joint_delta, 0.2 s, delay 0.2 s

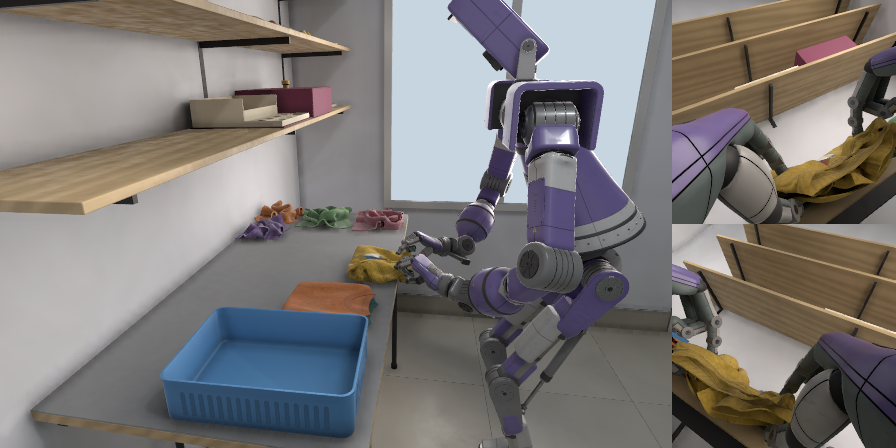R joints 24 40 -66 92 -119 -53 146, 382 -70 20, 79 40 -46, 41 22 89, 14, tips 15 26 124, 16 68 125, 6 43 74, -10 40 66. L joints 23 38 -65 92 -119 -53 144, 380 57 23, 79 -40 -46, -41 21 -89, 13, tips 15 -27 125, 15 -67 126, 6 -43 75, -10 -40 66. Torso joints 453. Base. Camera 314 1228 569, 20 -93 -32, -98 -20 -3

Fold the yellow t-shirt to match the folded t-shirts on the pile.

R496502499500501500498491t500506500i500492500m500501500r500499501 L497501500501504503498490t500493500i500509500m500500500r500500500 B500500500
